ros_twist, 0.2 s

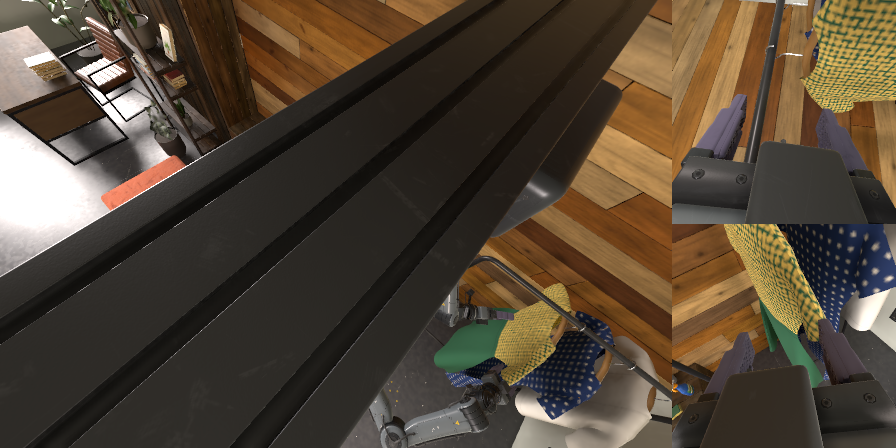R 675 -155 987, 67 59 -44, 66 -75 0, 70. L 623 71 1038, 97 21 8, 6 13 -99, 76. Base. Camera -102 -327 2123, -9 44 -89, 93 35 8

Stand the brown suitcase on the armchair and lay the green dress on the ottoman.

right_twist: {linear: {x: 0.144, y: 0.070, z: -0.045}, angular: {x: -0.19, y: 0.17, z: 0.15}}
right_gripper: {position: 0.067}
left_twist: {linear: {x: 0.062, y: 0.118, z: 0.062}, angular: {x: -0.06, y: -0.02, z: 0.35}}
left_gripper: {position: 0.076}
cmd_vel: {linear: {x: 0.000, y: 0.000}, angular: {z: 0.00}}
